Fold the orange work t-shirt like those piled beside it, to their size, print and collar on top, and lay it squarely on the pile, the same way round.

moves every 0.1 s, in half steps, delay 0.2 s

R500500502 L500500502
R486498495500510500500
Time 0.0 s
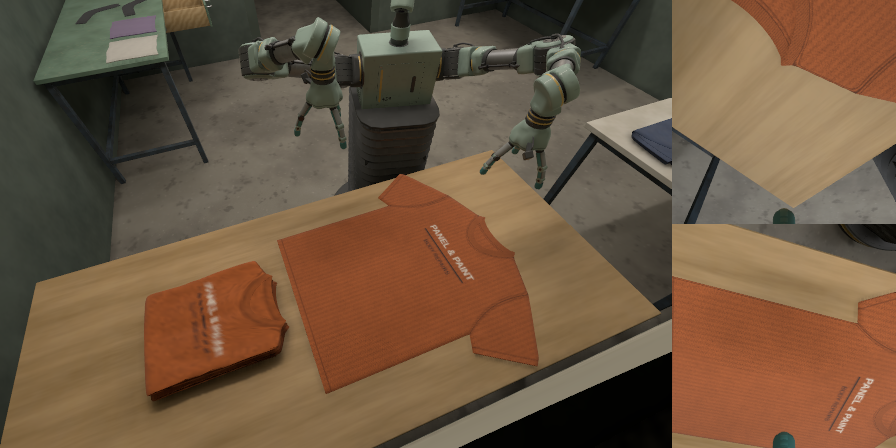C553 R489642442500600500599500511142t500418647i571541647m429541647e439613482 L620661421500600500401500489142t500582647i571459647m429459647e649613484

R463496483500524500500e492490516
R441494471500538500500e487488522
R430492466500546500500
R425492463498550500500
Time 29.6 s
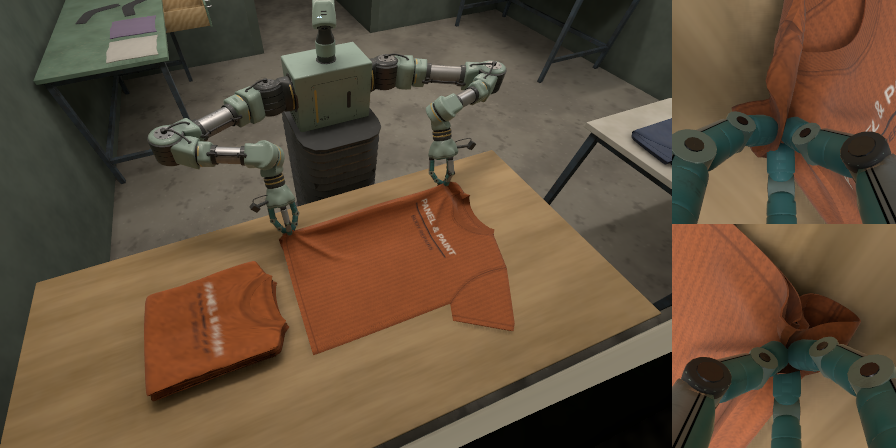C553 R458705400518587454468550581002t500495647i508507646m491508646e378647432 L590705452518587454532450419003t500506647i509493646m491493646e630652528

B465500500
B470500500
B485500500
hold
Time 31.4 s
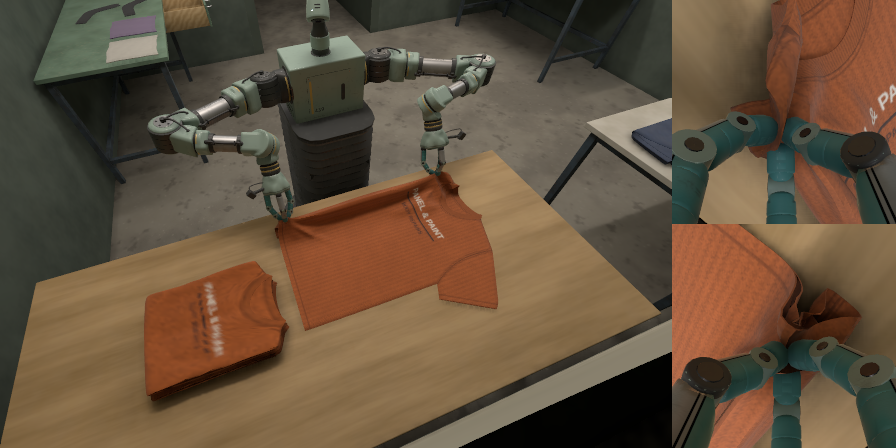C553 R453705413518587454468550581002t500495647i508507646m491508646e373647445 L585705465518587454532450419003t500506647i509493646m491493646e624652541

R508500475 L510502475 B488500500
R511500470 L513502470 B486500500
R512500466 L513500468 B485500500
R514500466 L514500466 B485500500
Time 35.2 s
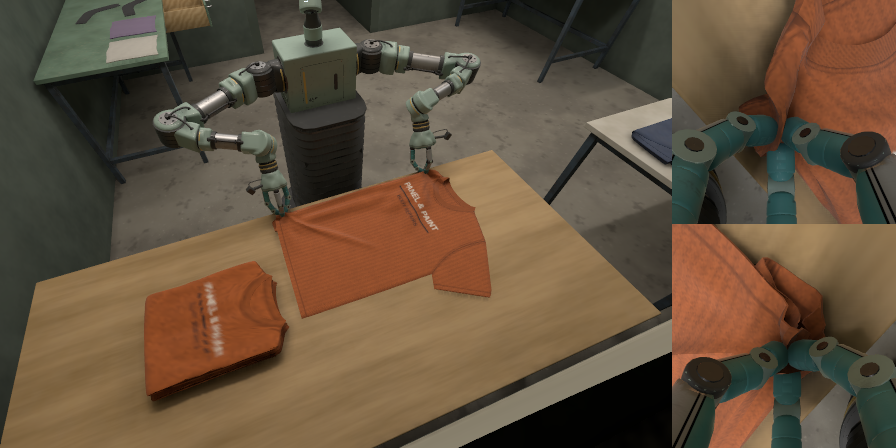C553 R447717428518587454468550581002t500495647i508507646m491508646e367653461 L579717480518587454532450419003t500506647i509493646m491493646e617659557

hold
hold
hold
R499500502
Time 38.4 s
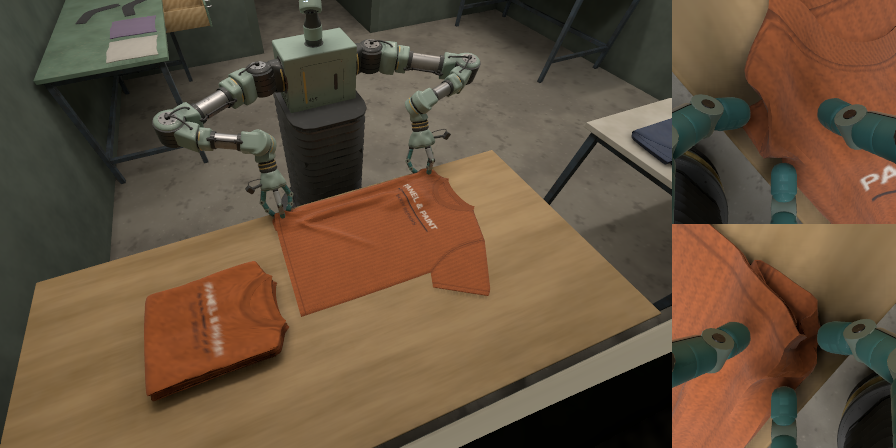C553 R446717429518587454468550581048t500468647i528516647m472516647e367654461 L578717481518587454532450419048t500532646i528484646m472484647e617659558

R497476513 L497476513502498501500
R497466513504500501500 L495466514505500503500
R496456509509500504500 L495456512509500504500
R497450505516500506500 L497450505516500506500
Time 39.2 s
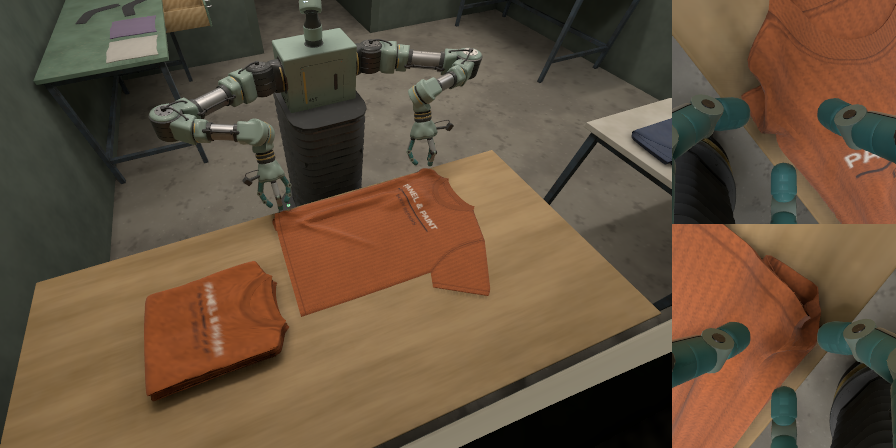C553 R446707431516591461467542584048t500468647i528516647m472516647e367649461 L578707483516591461534458416048t500532646i528484646m472484647e617654557

R510456481523500509500 L507456480523500511500
R508468482520500507500 L506468482521500509500
R505480488 L503480489
L501490496
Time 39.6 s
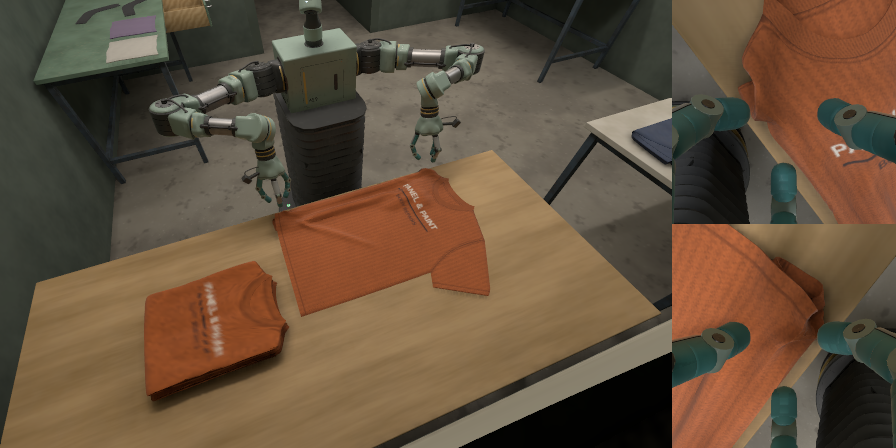C553 R447699429510596473465529589048t500468647i528516647m472516647e371642458 L579700481511596473536471411048t500532646i528484646m472484647e616648552

L500496500
hold
hold
hold
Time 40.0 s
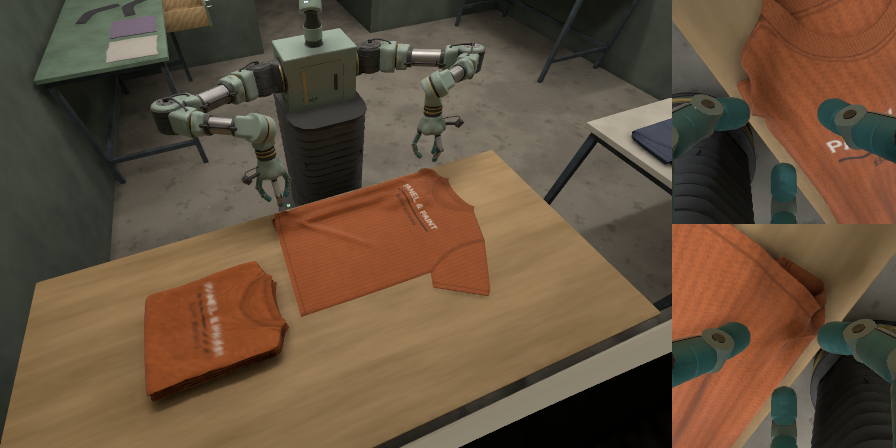C553 R447698428509597477464525590048t500468647i528516647m472516647e373640457 L579698480509597478536476410048t500532646i528484646m472484647e615646549

hold
B503500500
B511500500
B522500500
B534500500
B543500499
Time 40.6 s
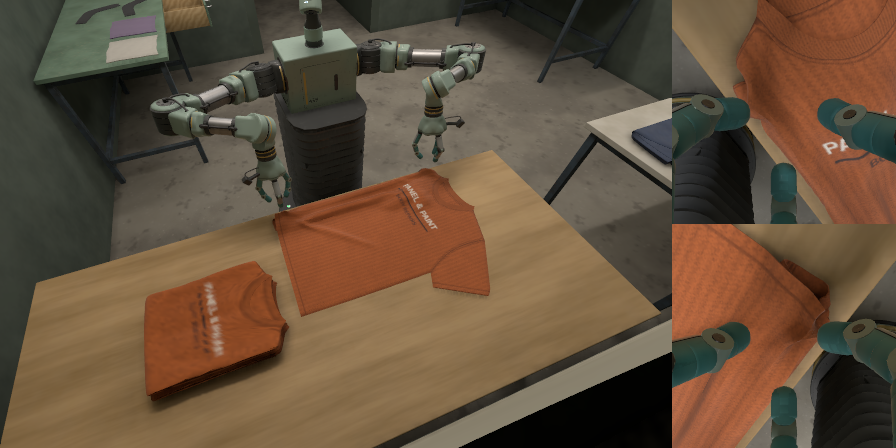C553 R448697425509597477464525590048t500468647i528516647m472516647e374640455 L580697478509597477536475410048t500532646i528484646m472484647e616646547

B548500499
B549500500
B548500500
B544500500
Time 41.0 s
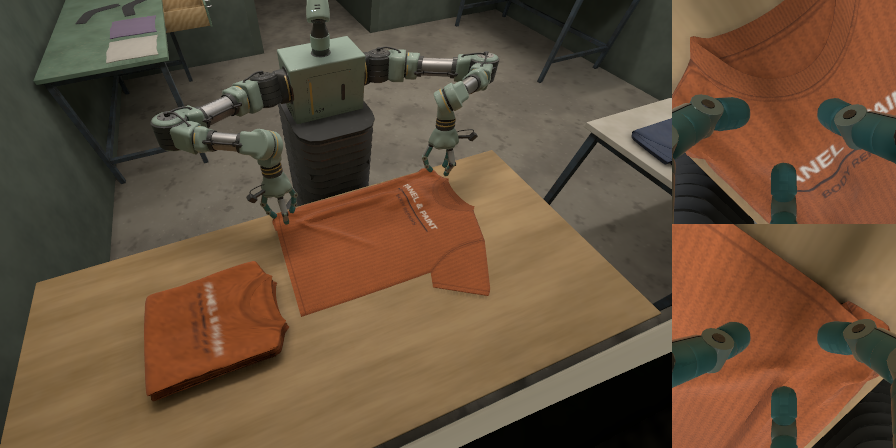C553 R455698407509597477465525590048t500468647i528516647m472516647e380640440 L587698459509597478536476410048t500532646i528484646m472484647e622646531

B537500499
B528500500
B516500500
hold
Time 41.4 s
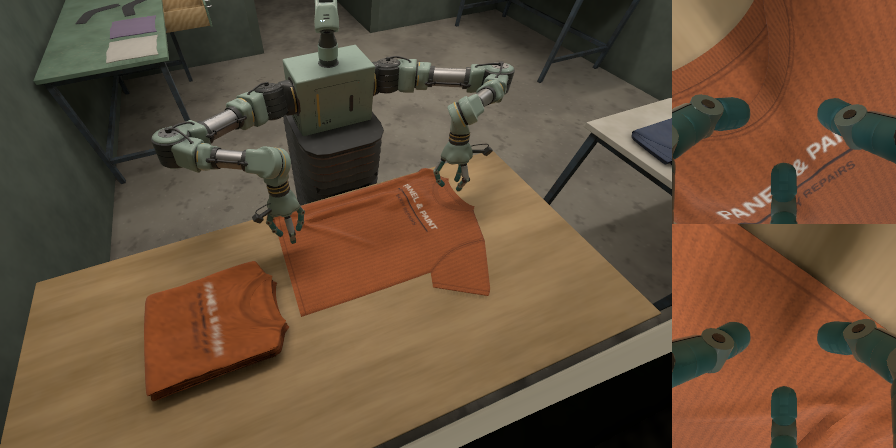C553 R461698391509597477465524590048t500468647i528516647m472516647e387640422 L594698443509597478536476410048t500532646i528484646m472484647e629646514

hold
hold
hold
hold
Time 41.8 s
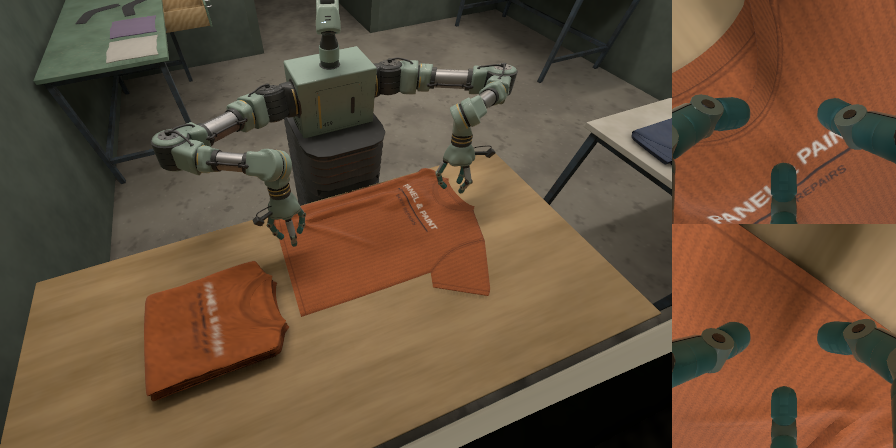C553 R462697389509597477465525590048t500468647i528516647m472516647e388640419 L594697441509597477536476410048t500532646i528484646m472484647e631646510

hold
hold
R504502491504500501500 L508502492504500501500
R508504475509500504500 L518504481509500504500
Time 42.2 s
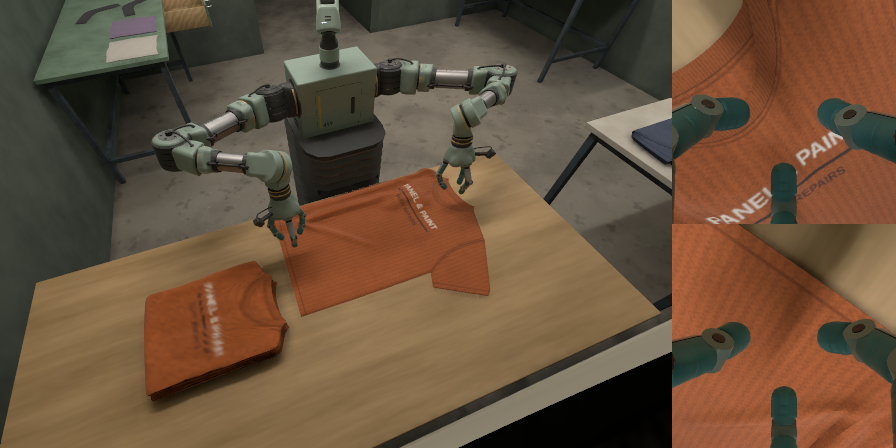C553 R462698389509597477465525590048t500468647i528516647m472516647e389640418 L594698441509597478536476410048t500532646i528484646m472484647e631646510

R513510462514500505500 L527508468514500505500
R515514453516500506500 L534514463516500506500
R518520448518500508500 L537520458516500506500
R519524444518500508500 L536526454516500506500
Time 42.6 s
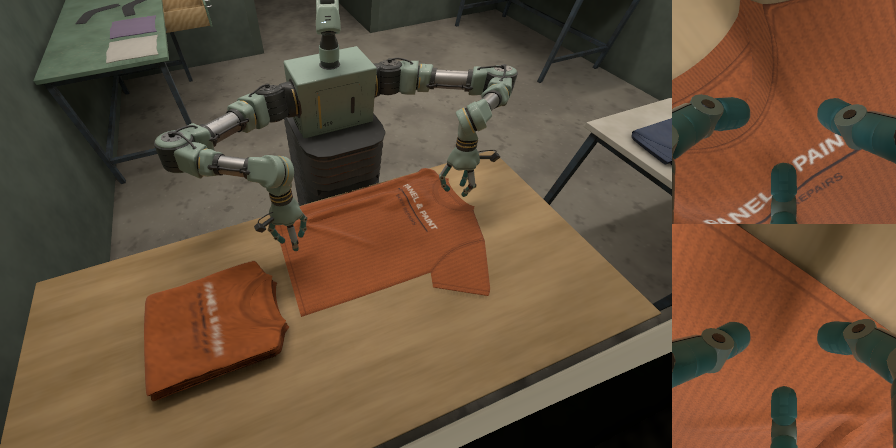C553 R464698385507598482464520591048t500468647i528516647m472516647e391640417 L597698438507598482536481409048t500532646i528484646m472484647e630646508

R519530444516500506500 L533530452516500506500
R517536446516500506500 L531534453516500506500
R516540451514500505500 L528540456514500505500
R514546455512500505500 L523544459512500505500
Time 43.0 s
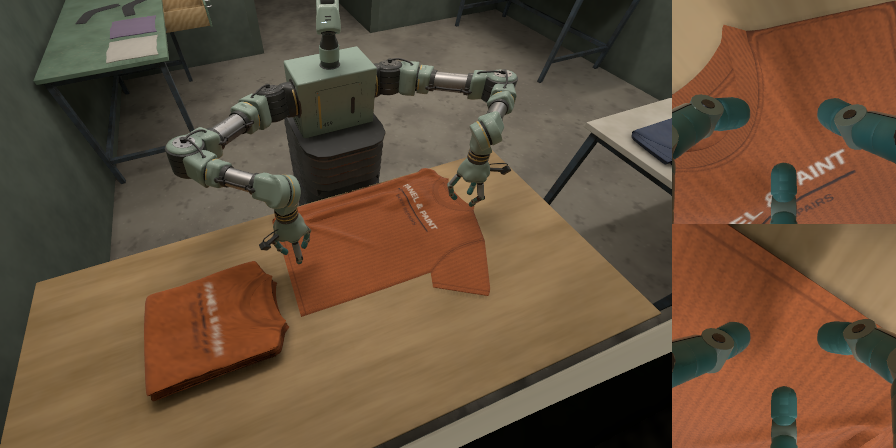C553 R466702376503600492464509593048t500468647i528516647m472516647e400640412 L603702431503600492537491408048t500532646i528484646m472484647e628646501

R511546462509500504500 L520546464509500504500
R509542471 L514544472507500502500
R505530480502500501500 L510530481
L504518491
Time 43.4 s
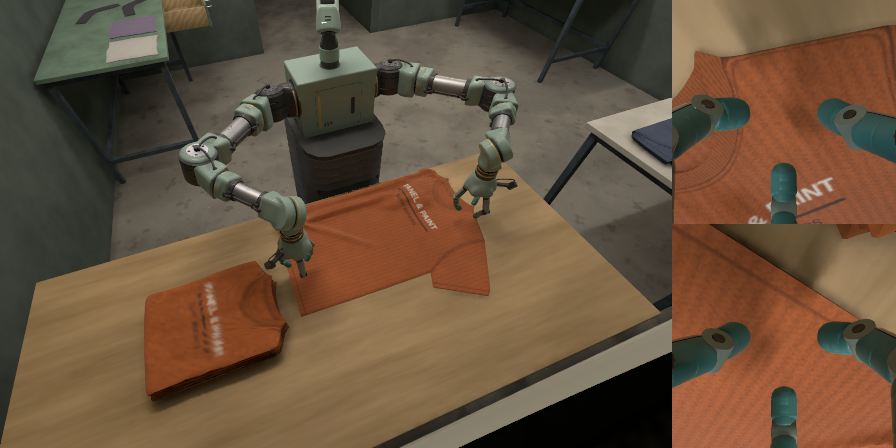C553 R468709370500600499463501593048t500468647i528516647m472516647e408642408 L606709424500600499537499407048t500532646i528484646m472484647e625648494

L501506498
hold
R500500502500500500500 L500500502500500500500
hold
hold
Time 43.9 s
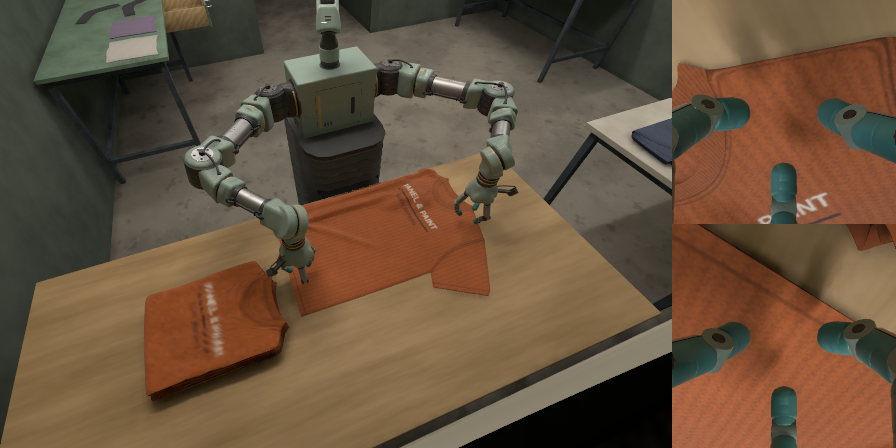C553 R469712368500600500463500593048t500468647i528516647m472516647e411644406 L607712422500600500537500407048t500532646i528484646m472484647e624650491

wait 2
R500508502 L499508502
R500518502 L500518502
R500528502 L500528502
R500532502 L500532502
R500532502500498500500 L500532502
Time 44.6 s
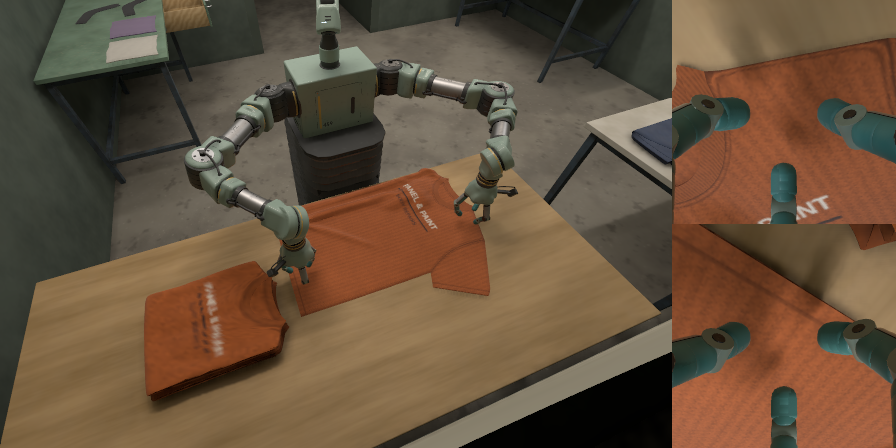C553 R469713368500600500463500593048t500468647i528516647m472516647e411645406 L607713422500600500537500407048t500532646i528484646m472484647e624650491

R501528504 L500528502
hold
R500512502
L499504502
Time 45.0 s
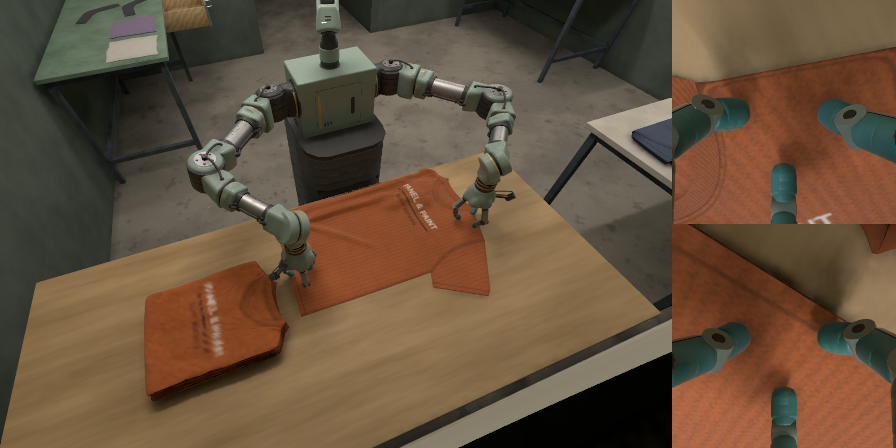C553 R469718368500600500463500593048t500468647i528516647m472516647e411647406 L608718422500600500537500407048t500532646i528484646m472484647e624653491

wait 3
L500502502
R499504502 L500504502
R499506502
R499510502 L499504502
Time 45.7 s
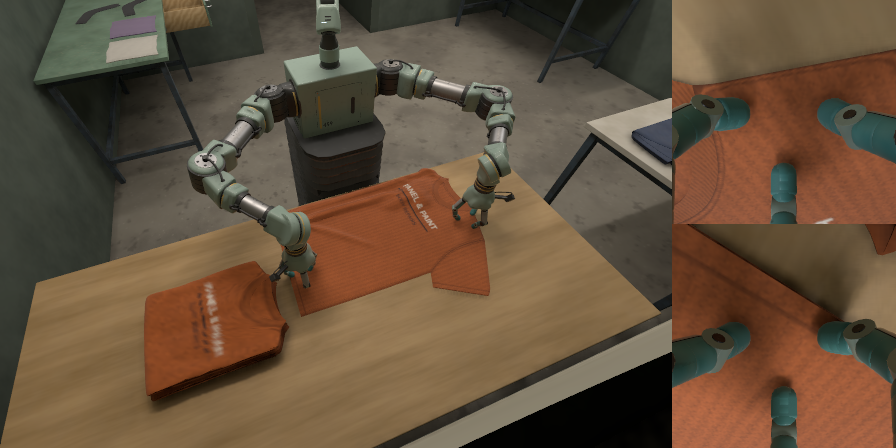C553 R470719368500600500463500593048t500468647i528516647m472516647e412648406 L608719422500600500537500407048t500532646i528484646m472484647e624654491

R500510502 L499504502
R500510502 L499504502
R500510502 L500504502
R499510502 L500504500
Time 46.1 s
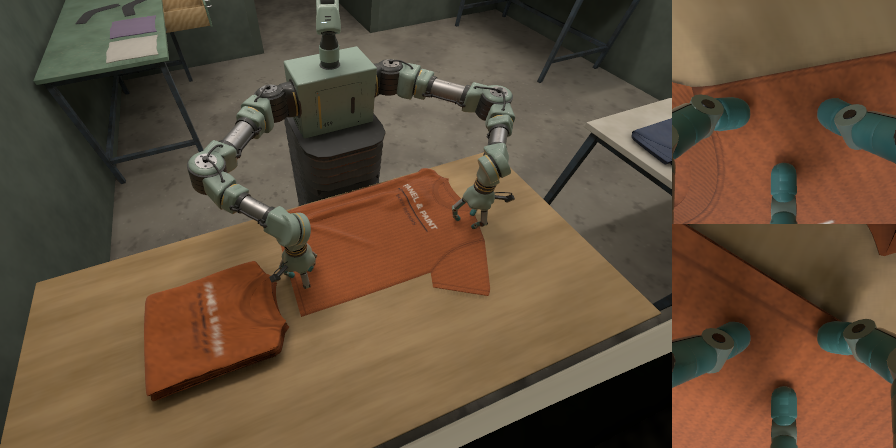C553 R470720368500600500463500593048t500468647i528516647m472516647e412649406 L608719423500600500537500407048t500532646i528484646m472484647e624654491

Rm500499500 L500506500
hold
hold
R499508502m500499500
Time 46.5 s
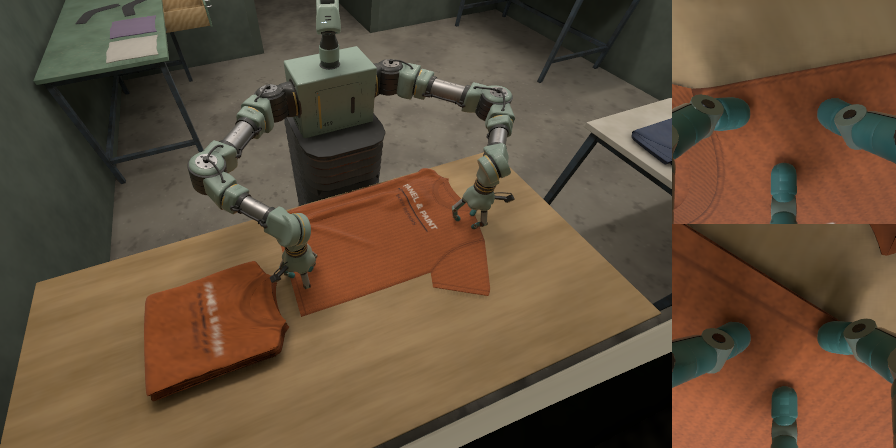C553 R470720368500600500463500593048t500468647i528516647m473516647e412649406 L608720423500600500537500407048t500532646i528484646m472484647e624654491

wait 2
Rt500505500i495498500m504497500 L498502500t500496500i496502500m505503499
R500508502 L496504501m505503500
R503508503t500505500m504498500 L496506501t500496500
R503508503t500505500i496497500m504498500 L496506499t500496500i496502500m504503500
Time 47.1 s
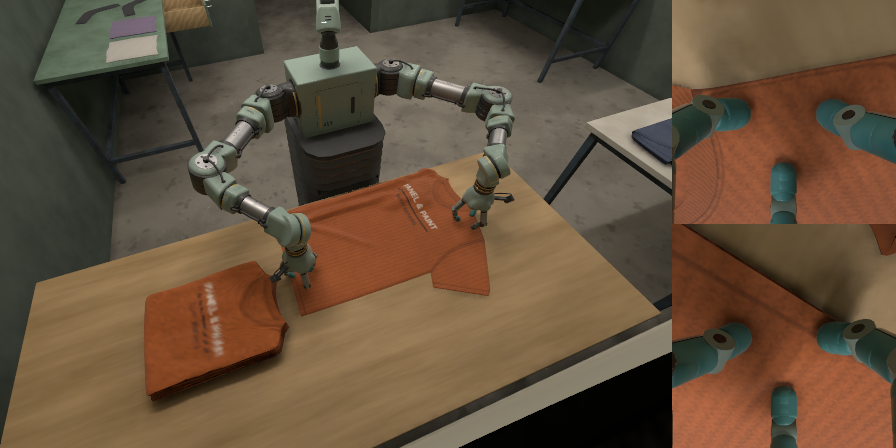C553 R470720368500600500463500593044t500470647i526515647m474515647e412649406 L608720423500600500537500407045t500530646i527485646m474485646e624655490

R503508503t500505500i496497500m504498500 L496506499t500496500i496502500m504503500
R503508503t500505500m504497500 L496506499t500496500m504503500
R503508503t500505500i496498500m504497500 L496508499t500496500i496502500m504503500
R503510505t500505500i496498500m504497500 L496508501t500496500i496502500m504503500
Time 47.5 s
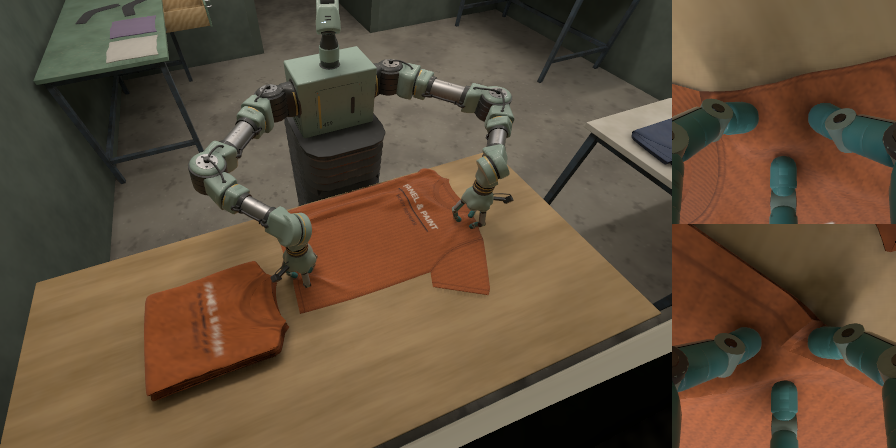C553 R470720368500600500463500593033t500476647i521512646m478513646e412649406 L607721422500600500537500407035t500525646i522487646m478487646e624655490

R503510505t500505500m504498500 L494508501t500496500m504503500
Rt500505500i496498500m504498500 L494506501t500496500i496502500m504503500
R503508503t500505500m504498500 L496508499t500496500m504503500
R503510503t500505500i497498500m504497500 L496508499t500496500i496502500m504503500
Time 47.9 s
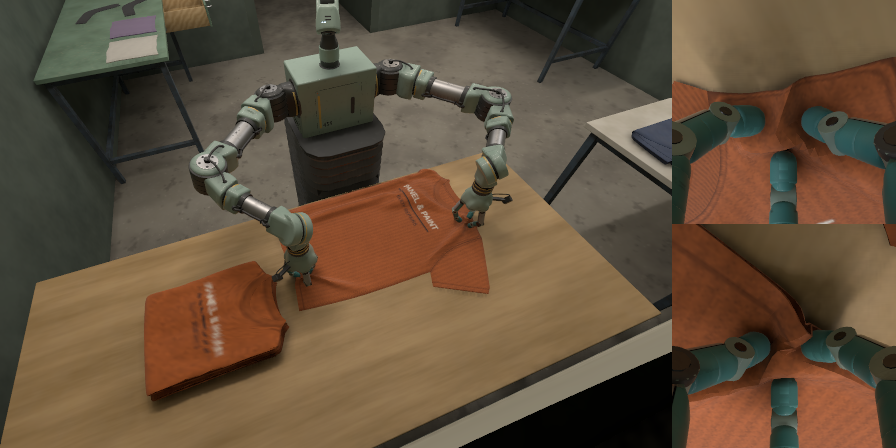C553 R471720368500600500463500593024t500482646i518510646m482511646e413649405 L606721422500600500537500407026t500521646i519489646m482489646e623655490

R503510503t500505500i497498500m504497500 L496508499t500496500m504503500
R503510503t500505500i497498500m504497500 Lt500496500i497502500m504503500
R503508503t500505500i497498500m504497500 L496508499t500496500i497502500m504503500
R503510505t500505500i496498500m504497500 L496508499t500496500i497502500m504503500
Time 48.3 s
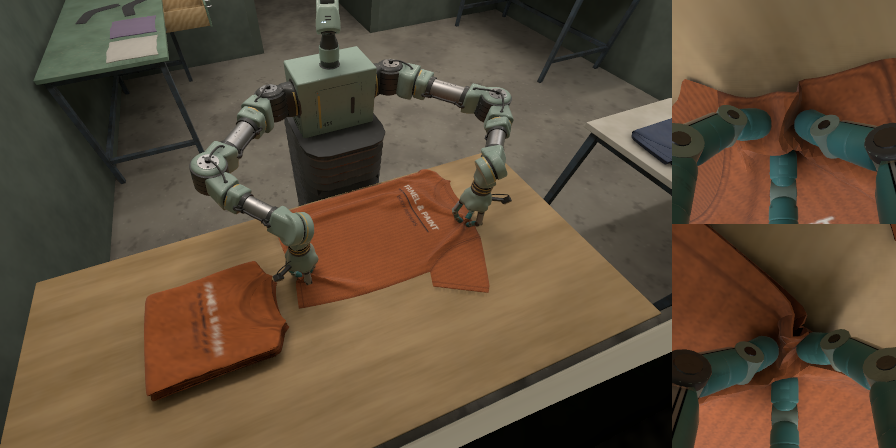C553 R472720368500600500462500593015t500488646i515509646m486509646e413649405 L605721422500600500537500407017t500516646i515491646m486492646e623655489

Rt500505500m504497500 Lt500496500i496502500m504503500
Rt500505500i496498500m504497500 Lt500496500i496502500m504503500
Rt500501500i496497500m505496500 Lt500495500i495502500m500501500
R499510502t500500499i495497499m501499499 L499508502t500495500i495502500
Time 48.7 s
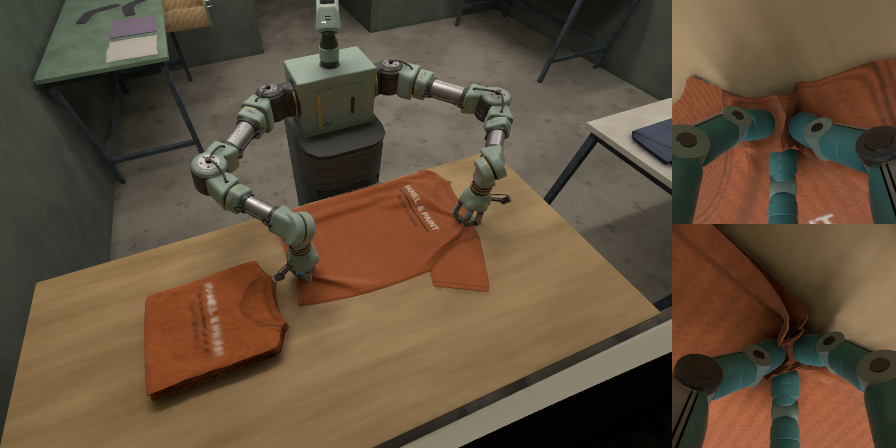C553 R472720369500600499463501593008t500492647i513508647m489507647e413649405 L605720421500600500537500407011t500512647i514493647m489493647e623655489

Ri494496499 Lt500494499i499500499
R499510502t500509496i492495495m509494495 L499508502t500493497i492504496m508505496
Rt500520489i479488485m523486485 Lt500483490i478512486m522513486
Rt500528481i469482473m533480472 Lt500474482i467519474m532519474
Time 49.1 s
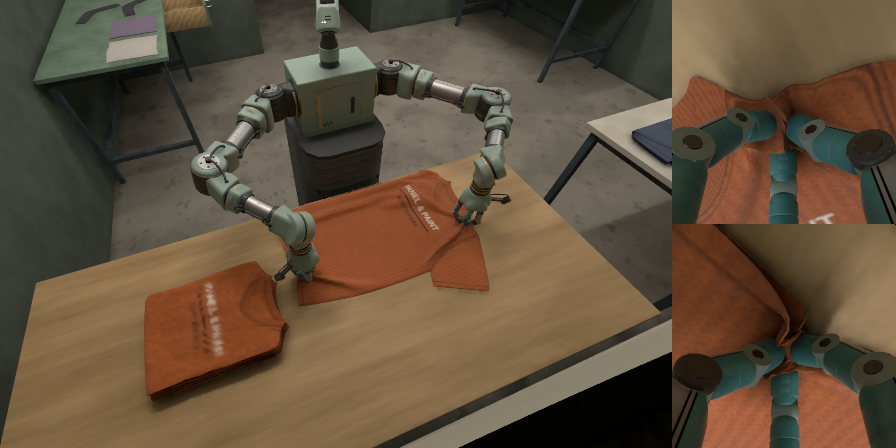C553 R472720369500600500463500593007t500491647i510506647m489507647e413649405 L605720421500600500537500407009t500509648i512493647m489493647e623655489

Rt500530479i467480470m535478468 Lt500472479i466521469m534520469
Ri468480470 Li467520470m533520470
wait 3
R496498507 L498498507
R495490512 L497488511
R492480516 L496478516
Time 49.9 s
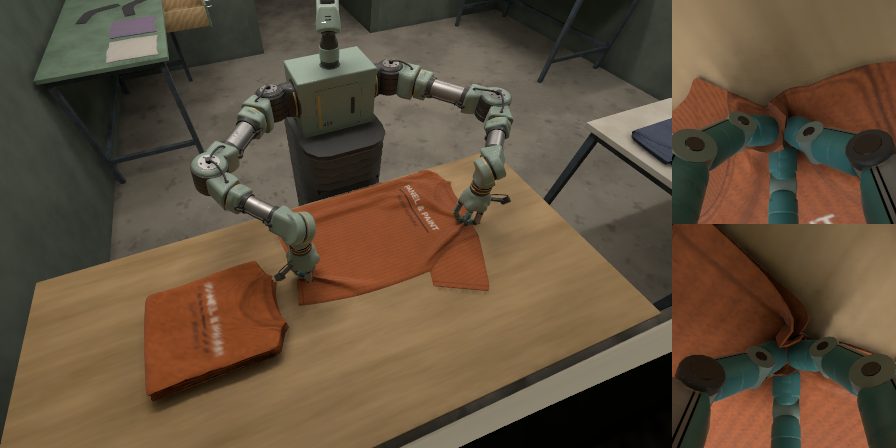C553 R473720369500600500463500593003t500494647i508506646m491507646e413649405 L605721421500600500537500407003t500508646i509493646m492495646e623655489

R490470519500502500500 L495468520
R489462523 L493460522
R490458525 L492456525
R488456528 L489456530502500500500
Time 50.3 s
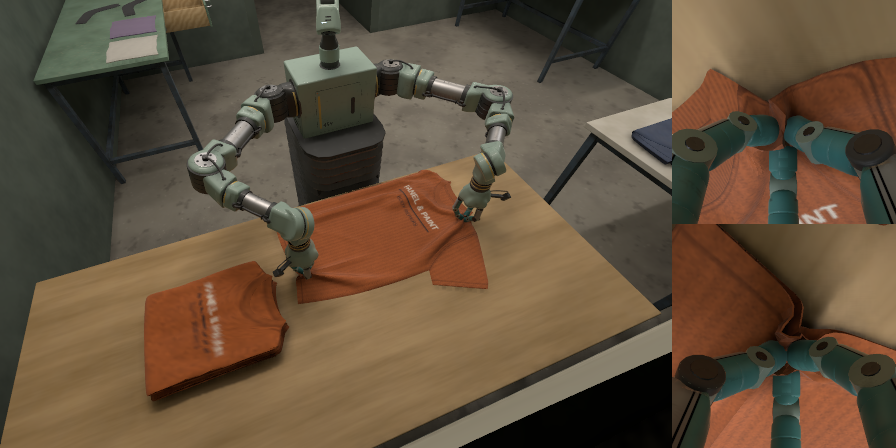C553 R471717371500600500463500593003t500494647i508506646m491507646e412648406 L604717424500600500537500407003t500508646i509493646m492495646e624653490

R487452530502500501500 L487452532
R484450535 L488452536
R483448537 L487448538502500501500
R482448542502500501500 L486448543
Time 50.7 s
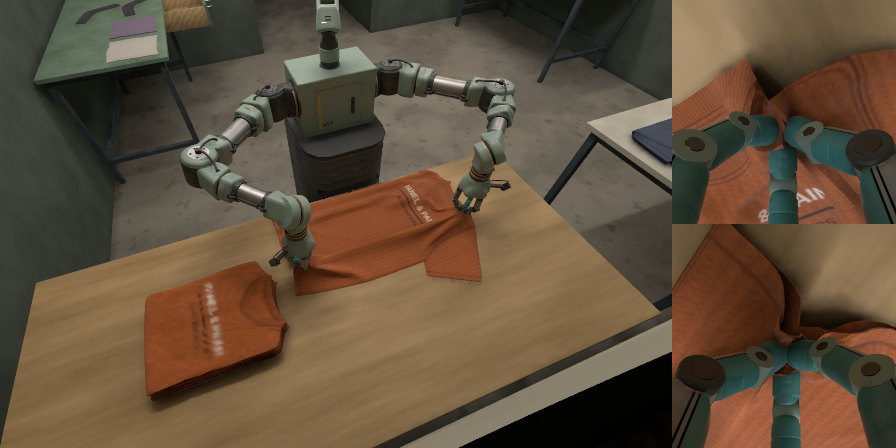C553 R470710375500600500463500593003t500494647i508506646m491507646e408644407 L603710428500600500537500407003t500508646i509493646m492495646e625649493

R482446544 L484444543502500501500
R481444546504500501500 L483444548504500501500
R479444547 L481444548
R479444549504500501500 L482444550504500501500
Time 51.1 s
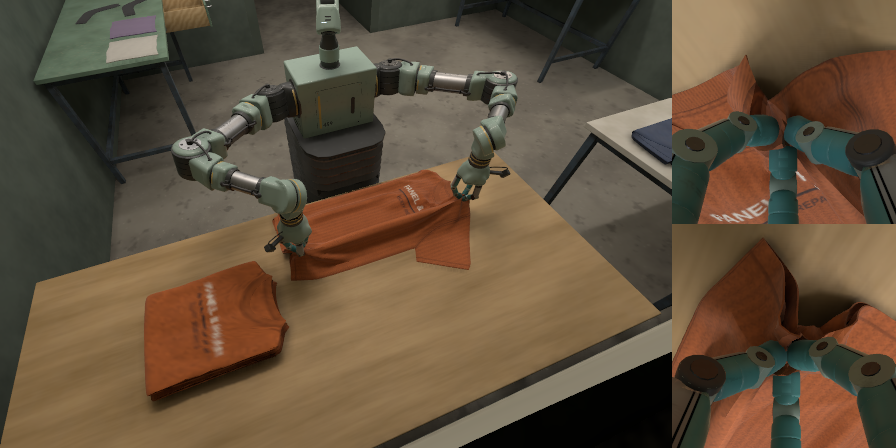C553 R467702381499600501463499593003t500494647i508506646m491507646e404639410 L600701434500600501537501407003t500508646i509493646m492495646e627645498

R478444551505500503500 L480444552504500501500
R478444551505500503500 L480444552505500503500
R478442551505500503500 L480444552505500503500
R478444551505500503500 L480444552507500502500
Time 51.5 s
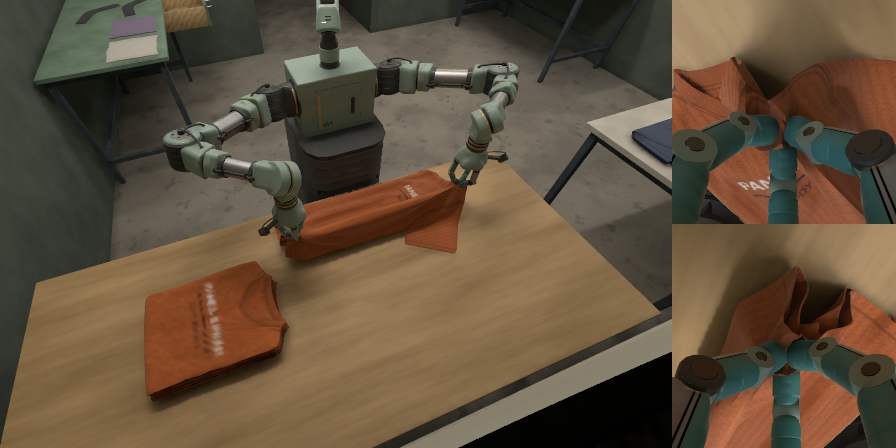C553 R464693389499600503463496593003t500494647i508506646m491507646e400635413 L598693442499600503537503407003t500508646i509493646m492495646e628640502

R478444551507500502500 L480444552
R478446551507500502500 L482446552507500502500
R480446550507500502500 L480448552507500502500
R480448550509500502500 L482448550509500504500
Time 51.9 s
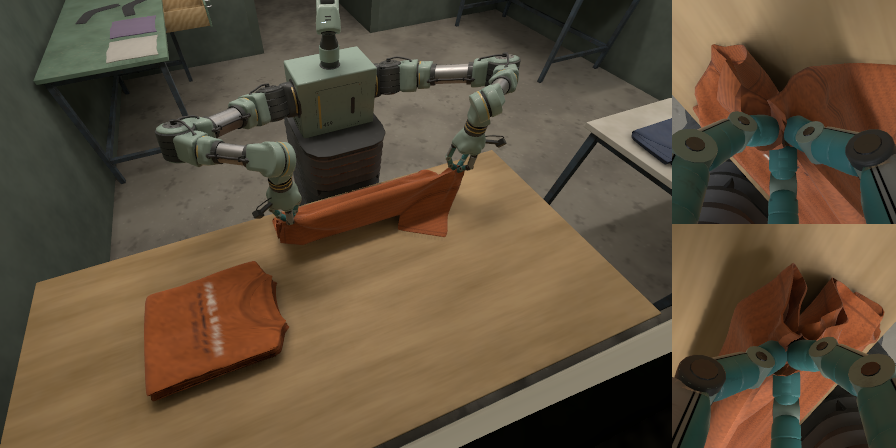C553 R460684397497600506464493593003t500494647i508506646m491507646e396631416 L595684450498600506537506407003t500508646i509493646m492495646e628636507

R480450550509500504500 L482450550509500504500
R479452549509500504500 L482452550509500504500
R481454548509500504500 L481454548509500504500
R483458546509500504500 L481456548509500504500
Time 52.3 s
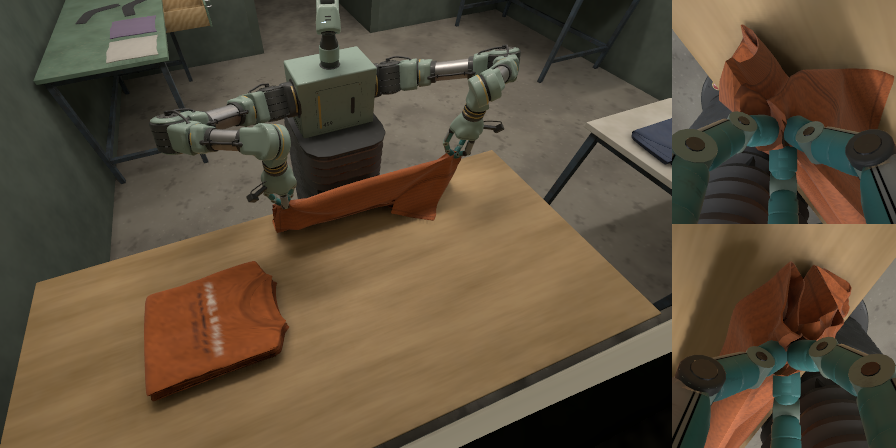C553 R457675404496599510464489593003t500494646i508506646m491507646e393627419 L592675457496599510537511408003t500508646i509493646m492495646e628632510

R483460546509500504500 L483458546509500504500
R482462544509500504500 L484462543509500504500
R484464541509500504500 L485466541509500504500
R485468537509500504500 L485468537509500504500
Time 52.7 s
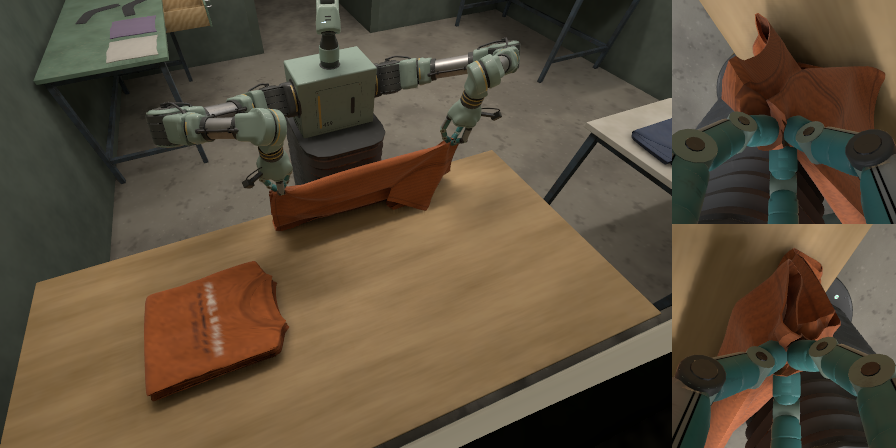C553 R455669411494599515464484592003t500494646i508506646m491507646e392623421 L589668465494599515536516408003t500508646i509493646m492495646e628628513

R486472534509500504500 L486472534509500504500
R487474532509500504500 L487474532509500502500
R489476530509500504500 L489478530509500502500
R490480525509500504500 L490480527509500502500
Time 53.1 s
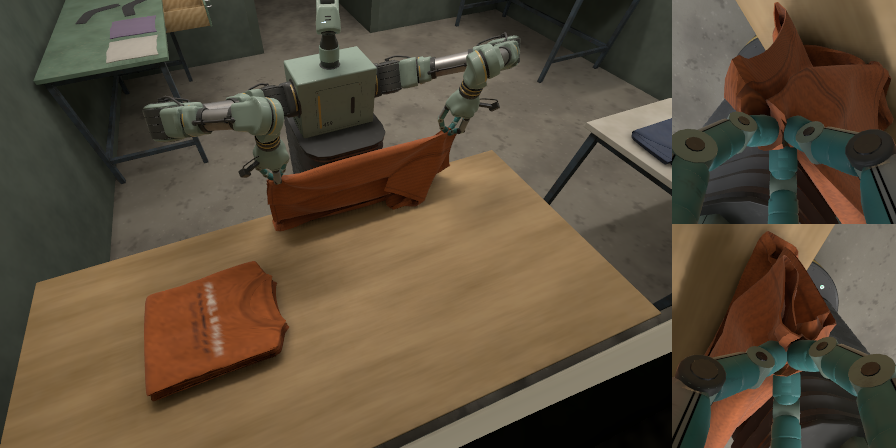C553 R452663417492598520465479591003t500494646i508506646m491507646e391621423 L587663470492598519536521409003t500508646i509493646m492495646e628625515

R491484523 L491484523507500502500
R494490516 L494488516505500503500
hold
hold
